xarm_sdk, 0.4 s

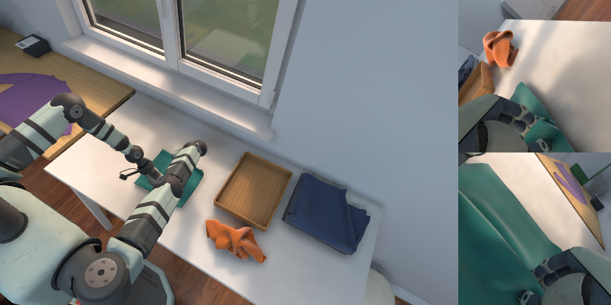R 596 11 17, 2 1 -100, 0 100 1, 3, tips 15 36 101, 19 52 105, 3 52 105, -11 48 103. L 442 8 16, 1 0 -100, -1 100 0, 4, tips 14 -36 102, 19 -52 105, 4 -53 104, -11 -51 103. Base. Camera 87 -461 1028, 55 25 -80, 50 -86 7
right.set_servo_cartesian([595.8, 11.0, 16.6, 179.7, 1.1, -179.7])
right.set_gripper_position(31)
right.move_thumb(15.1, 36.2, 101.3)
right.move_index(18.5, 52.0, 104.9)
right.move_middle(2.6, 51.6, 104.7)
right.move_ring(-11.2, 48.2, 103.1)
left.set_servo_cartesian([441.7, 8.1, 16.2, 179.9, 0.6, -179.5])
left.set_gripper_position(42)
left.move_thumb(14.2, -35.9, 101.9)
left.move_index(19.1, -52.4, 104.6)
left.move_middle(3.6, -52.6, 104.3)
left.move_ring(-10.7, -50.8, 102.6)
base.move(0.0, 0.0, 0.0)

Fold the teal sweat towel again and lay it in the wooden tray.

right.set_servo_cartesian([596.5, 9.6, 31.6, 180.0, 1.4, -179.8])
right.set_gripper_position(0)
right.move_thumb(18.5, 68.2, 80.3)
right.move_index(16.0, 27.2, 92.7)
right.move_middle(4.3, 37.8, 98.7)
right.move_ring(-10.2, 45.2, 102.1)
left.set_servo_cartesian([441.3, 9.7, 31.8, 179.5, 0.3, -179.5])
left.set_gripper_position(0)
left.move_thumb(19.2, -69.8, 79.0)
left.move_index(16.1, -28.4, 93.6)
left.move_middle(3.9, -41.0, 99.1)
left.move_ring(-10.6, -48.2, 101.8)
